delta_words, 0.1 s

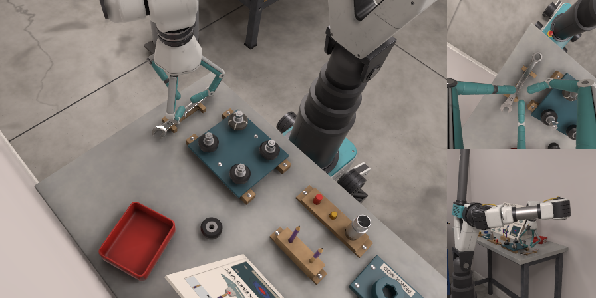R -42 678 502, 5 100 -2, 74 -5 -67, 25, tips 0 -19 167, 16 9 167, -16 9 167. Camera 705, 5 86 52, 100 -6 0

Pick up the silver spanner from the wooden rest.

R right 1 down 20 near 1 open 1t500500500i500500500m500500500
